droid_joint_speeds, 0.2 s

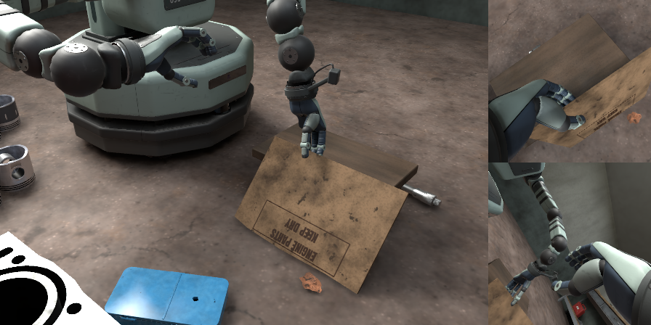R joints 95 85 75 95 -1 -69 -114, 449 -291 359, 31 72 -62, -9 67 74, 44, tips 13 11 105, 18 67 106, 3 68 105, -10 68 102. L joints 97 -17 59 52 59 -10 85, 569 -112 150, 31 -64 -70, -4 -75 66, 30, tips 13 -18 105, 18 -61 106, 3 -61 105, -10 -61 102. Torso joints 20. Camera 970 -806 624, -54 66 -53, 77 64 0

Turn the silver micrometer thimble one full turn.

[0.00, 0.00, 0.00, 0.00, 0.00, 0.00, 0.00, 0.46, 0.000, 0.000, 0.000, 0.000, 0.000, 0.000, 0.000, 0.000, 0.000, 0.000, 0.000, 0.000, 0.00, 0.00, 0.00, 0.00, 0.00, 0.00, 0.00, 0.74, -0.001, -0.030, 0.000, -0.004, 0.026, -0.004, 0.000, 0.026, -0.001, 0.000, 0.022, 0.000, 0.000]
